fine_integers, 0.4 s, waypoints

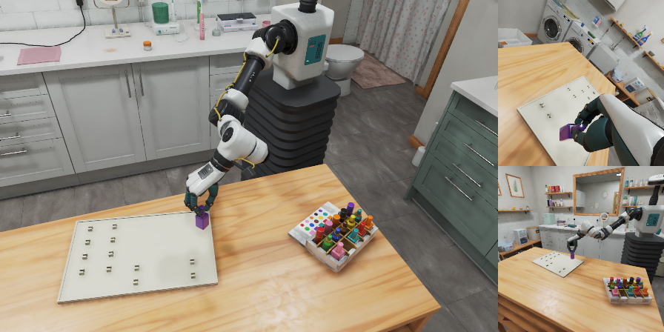R 412 -675 163, 0 -4 -100, -8 -100 4, 8, tips 15 35 125, 21 59 125, 4 58 126, -10 40 66, -22 39 59. Base. Camera 1052 -991 923, -62 45 -64, 55 83 6
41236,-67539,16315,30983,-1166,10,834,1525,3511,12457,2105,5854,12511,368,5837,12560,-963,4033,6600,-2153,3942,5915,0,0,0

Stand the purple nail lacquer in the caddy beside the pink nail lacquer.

49533,-56038,18382,30546,5752,78,0,1553,4304,12241,2005,5425,12398,388,5589,12463,-968,4042,6540,-2137,3942,5920,-14,-6,0
